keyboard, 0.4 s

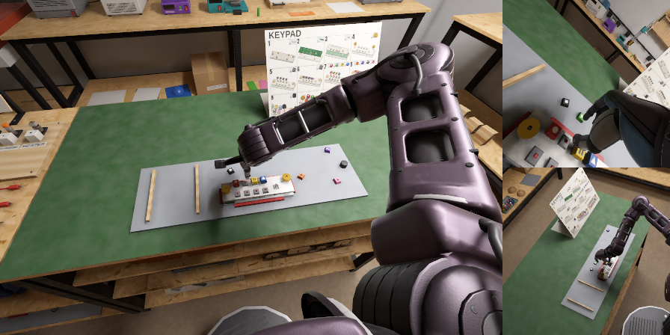R -15 494 381, 1 100 -7, -16 7 98, 16, tips 13 20 104, 13 60 106, 6 37 62, -8 34 56, -17 32 50. Base. Head -24 52. Camera 557, 0 78 62, 100 0 0

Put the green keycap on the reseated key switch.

> d2 f19 w35 i5 j1
